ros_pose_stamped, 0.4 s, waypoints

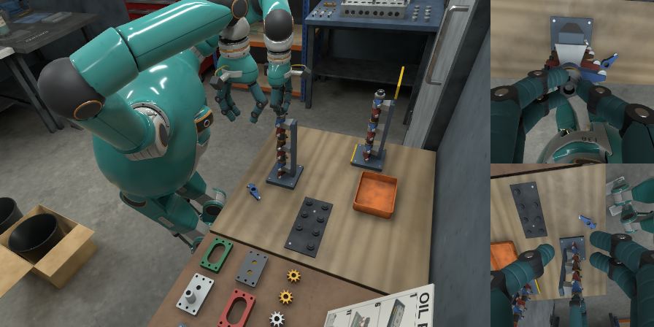R 330 -252 382, 1 0 -100, -91 41 -1, 34, tips 0 -26 146, 12 25 147, -12 25 147. L 409 -73 278, 0 0 -100, -34 -94 0, 6, tips 0 12 145, 12 -12 146, -12 -12 146. Base. Camera 431 -844 780, -14 72 -68, 99 9 -10
right_pose: {position: {x: 0.3300, y: -0.2522, z: 0.3818}, orientation: {x: -0.545, y: 0.838, z: -0.002, w: 0.004}}
right_gripper: {position: 0.0337}
right_thumb: {thumb_x: 0.0000, thumb_y: -0.0261, thumb_z: 0.1456}
right_index: {index_x: 0.0115, index_y: 0.0247, index_z: 0.1466}
right_middle: {middle_x: -0.0115, middle_y: 0.0247, middle_z: 0.1466}
left_pose: {position: {x: 0.4092, y: -0.0731, z: 0.2785}, orientation: {x: 0.985, y: -0.173, z: -0.002, w: 0.001}}
left_gripper: {position: 0.0064}
left_thumb: {thumb_x: 0.0000, thumb_y: 0.0118, thumb_z: 0.1451}
left_index: {index_x: 0.0115, index_y: -0.0118, index_z: 0.1461}
left_middle: {middle_x: -0.0115, middle_y: -0.0118, middle_z: 0.1463}
base: {forward: 0.0000, left: 0.0000, turn_left: 0.000}

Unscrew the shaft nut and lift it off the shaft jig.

right_pose: {position: {x: 0.3301, y: -0.2521, z: 0.3819}, orientation: {x: -0.545, y: 0.838, z: -0.002, w: 0.005}}
right_gripper: {position: 0.0341}
right_thumb: {thumb_x: 0.0000, thumb_y: -0.0264, thumb_z: 0.1456}
right_index: {index_x: 0.0115, index_y: 0.0250, index_z: 0.1467}
right_middle: {middle_x: -0.0115, middle_y: 0.0250, middle_z: 0.1467}
left_pose: {position: {x: 0.4122, y: -0.0719, z: 0.2788}, orientation: {x: 0.956, y: 0.292, z: -0.002, w: -0.004}}
left_gripper: {position: 0.0000}
left_thumb: {thumb_x: 0.0000, thumb_y: 0.0009, thumb_z: 0.1404}
left_index: {index_x: 0.0115, index_y: -0.0043, index_z: 0.1428}
left_middle: {middle_x: -0.0115, middle_y: -0.0037, middle_z: 0.1434}
